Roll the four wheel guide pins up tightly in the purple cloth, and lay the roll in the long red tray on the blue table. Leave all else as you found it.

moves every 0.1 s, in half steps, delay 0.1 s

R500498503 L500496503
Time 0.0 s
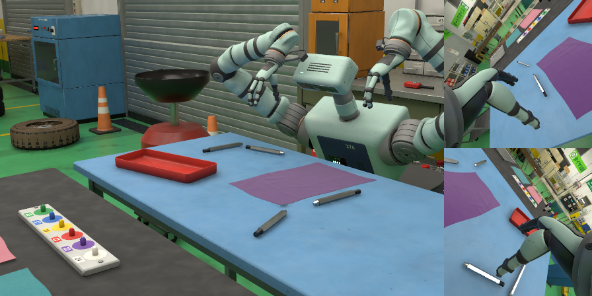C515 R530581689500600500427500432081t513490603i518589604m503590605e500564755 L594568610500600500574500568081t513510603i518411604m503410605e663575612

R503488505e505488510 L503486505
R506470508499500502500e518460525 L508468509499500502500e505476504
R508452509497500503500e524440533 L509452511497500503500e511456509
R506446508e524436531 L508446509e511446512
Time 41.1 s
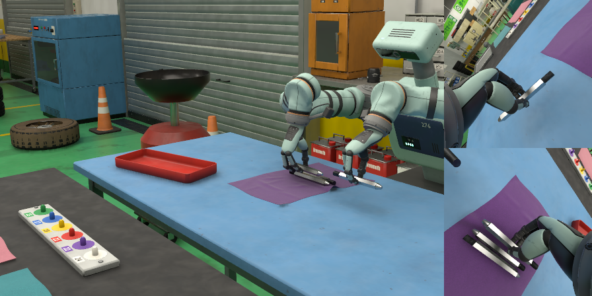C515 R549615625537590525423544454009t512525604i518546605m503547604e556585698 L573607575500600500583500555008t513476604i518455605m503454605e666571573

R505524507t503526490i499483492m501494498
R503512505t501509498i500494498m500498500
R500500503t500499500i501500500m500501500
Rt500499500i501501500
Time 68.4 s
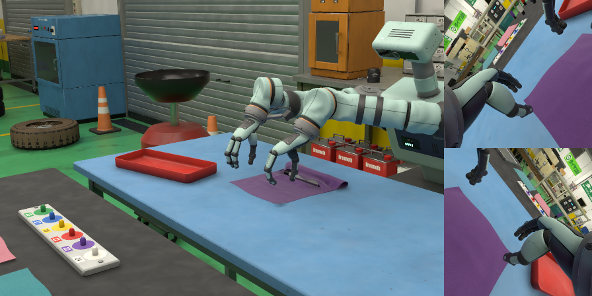C515 R511610624496600497425495434041t513513604i518566605m503567605e549587710 L533610590496600498591504541042t513488604i518434605m504433605e630577591

hold
hold
L502496501
R503508505500502500500 L502506504500502500500
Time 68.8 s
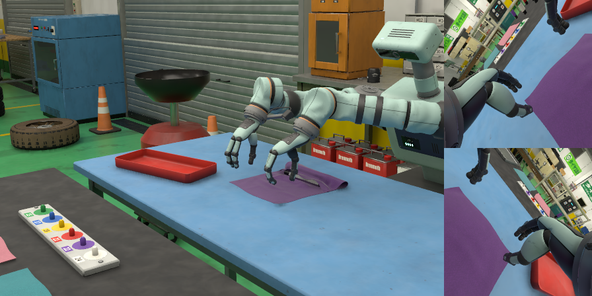C515 R511610624496600497425495434041t513513604i518566605m503567605e549587710 L533610590496600497590505543042t513488604i518434605m504433605e630577591

R505526512500504500500 L501526511500504500500
R506534515500504500500 L500536513500504500500
R504536514 L501536511500504500500
R504532511500502500500 L502532507
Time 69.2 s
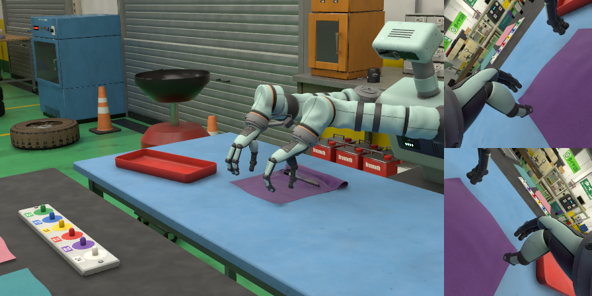C515 R511616626495600497423495436041t513513604i518566605m503567605e548590713 L532616592496600497591505540042t513488604i518434605m504433605e630580591

R503528505 L503526505e496512502
R503518503 L504520501
R503508503
R502502501
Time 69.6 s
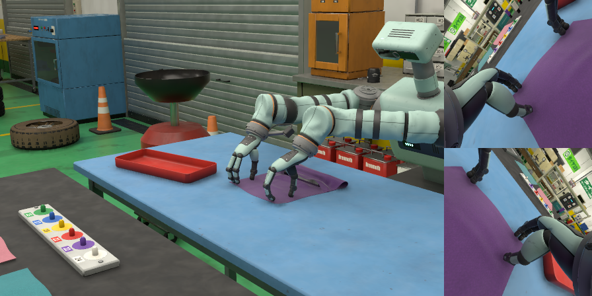C515 R511621627495600497423495437041t513513604i518566605m503567605e547594715 L533621592496600497592505540041t513487604i518434605m504433605e630581590

Rt500498500
hold
Rt500505500i500495500m500495500 Lt499495500i500505500m500504500
R502504501501500498500t500505500 L502506501501500498500
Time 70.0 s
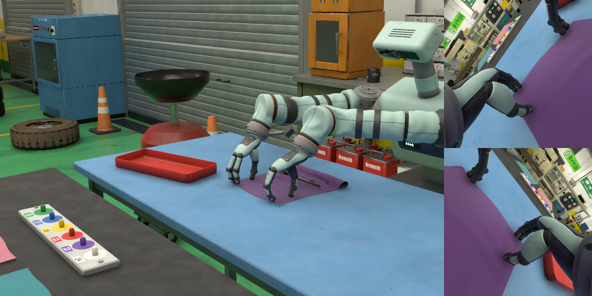C515 R511621627496600498423495437041t513513604i518566605m503567605e547594715 L533621592496600498592504540041t513487604i518434605m504433605e630582590

R502504501501500496500i500495500m500495500 L503506500i500505500m500504500
R502504501501500496500t500504500i500496500m500495500 L503506500503500497500t500496500i500505500m500504500
Rt500504500i500496500m500495500 Lt500496500i500505500m500504500
R502504501i500496500m500495500 L503504500i500505500m500504500
